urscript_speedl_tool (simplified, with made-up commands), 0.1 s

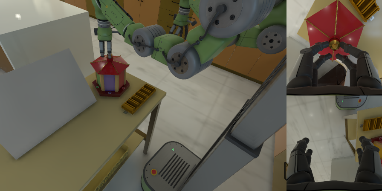R 248 416 944, 0 100 0, -67 0 -74, 126, tips 18 -74 147, 18 74 147, -18 74 147, -18 -74 147. L -152 456 770, 1 100 0, 12 0 -99, 24, tips 18 20 146, 18 -20 146, -18 -14 145, -18 12 145. Base. Camera 1480, 7 69 72, 100 -10 0

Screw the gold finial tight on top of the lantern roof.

right: speedl(in_tool([0.000, 0.000, 0.000, 0.00, 0.00, 0.00]), a=5)
right: rq_move(0)
right: set_thumb([0.000, 0.000, 0.000])
right: set_index([0.000, 0.000, 0.000])
right: set_middle([0.000, 0.000, 0.000])
right: set_ring([0.000, 0.000, 0.000])
left: speedl(in_tool([0.002, -0.039, -0.003, 0.01, -0.04, 2.14]), a=5)
left: rq_move(238)
left: set_thumb([0.000, 0.000, 0.000])
left: set_index([0.000, 0.000, 0.000])
left: set_middle([0.000, 0.000, 0.000])
left: set_ring([0.000, 0.000, 0.000])
set_base([0.000, 0.000, 0.00])
